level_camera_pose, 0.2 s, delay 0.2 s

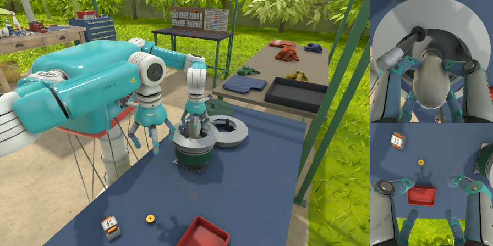R -86 367 468, 0 100 -1, 96 0 27, 69, tips 0 -41 123, 41 0 123, 0 41 123, -41 0 123. L 46 486 734, 0 100 0, 100 0 -2, 45, tips 0 29 122, 30 0 123, 0 -29 122, -29 0 122. Base. Camera 679, 1 54 84, 100 -1 0
R478592367500600499596500527069t500500500i500500500m500500500r500500500 L511622433500600500600500498045t500500500i500500500m500500500r500500500 B500500500

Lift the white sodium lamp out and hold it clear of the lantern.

R478592367500600499596500527070t500501500 L512621434500600500564500577030t500469483i457500471m500542472r541500472
